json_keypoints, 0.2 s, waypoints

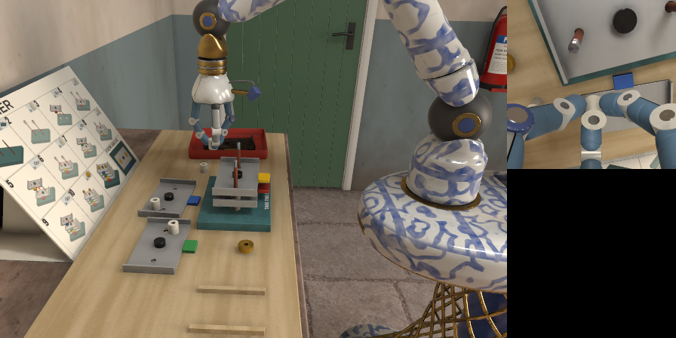R 553 -49 149, 1 0 -100, 72 70 1, 14, tips 0 -13 146, 14 8 146, -14 8 146. Base. Camera 440 758 487, 3 -89 -45, -100 -4 2
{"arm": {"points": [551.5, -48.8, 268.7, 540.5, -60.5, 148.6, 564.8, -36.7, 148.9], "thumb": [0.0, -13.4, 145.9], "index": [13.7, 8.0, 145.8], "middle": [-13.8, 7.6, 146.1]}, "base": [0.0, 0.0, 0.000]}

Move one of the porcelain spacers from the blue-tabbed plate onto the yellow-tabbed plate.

{"arm": {"points": [522.0, -48.0, 293.4, 514.7, -54.8, 173.4, 528.8, -40.6, 173.4], "thumb": [0.0, -5.3, 142.1], "index": [4.0, 2.3, 140.3], "middle": [-3.3, 2.2, 140.4]}, "base": [0.1, 0.0, 0.000]}
